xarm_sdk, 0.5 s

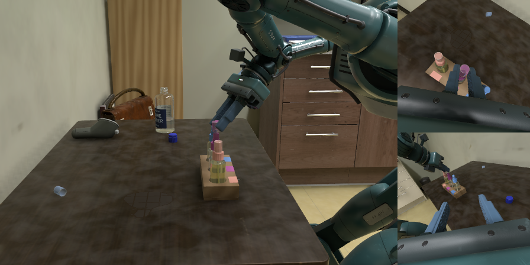R 400 -174 907, 23 94 -25, 97 -24 -1, 58. L 394 177 870, 50 47 -72, 68 -73 0, 17. Base. Camera 176 1017 1111, 29 -91 -29, -95 -30 0
right.set_servo_cartesian([399.5, -174.1, 906.9, -178.3, -75.6, 74.3])
right.set_gripper_position(450)
left.set_servo_cartesian([393.9, 177.3, 870.3, -179.8, -43.6, 42.9])
left.set_gripper_position(132)
base.move(0.0, 0.0, 0.0)

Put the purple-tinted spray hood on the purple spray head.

left.set_servo_cartesian([394.9, 178.5, 861.2, -179.5, -43.2, 42.7])
left.set_gripper_position(87)
base.move(-0.1, 0.1, 0.0)
